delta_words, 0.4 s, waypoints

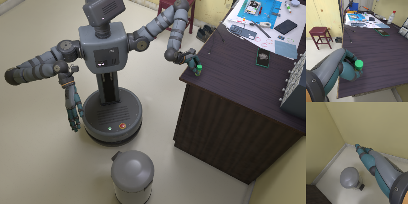R -230 948 637, 71 70 -10, -28 15 -95, 29, tips 60 101 76, 26 139 102, 5 149 106, -17 142 101, -38 118 92. L 296 980 945, 59 77 -24, -37 0 -93, 20, tips 15 -27 125, 21 -61 126, 4 -62 126, -12 -55 122, -28 -57 110. Camera 1774, 4 80 59, 100 -5 0

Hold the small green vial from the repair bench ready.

R right 0 close 29t473479518i503473518m501390463r508395462l517418471 L right 0 close 15t500494499i500503499m500502499r500500500l500501500
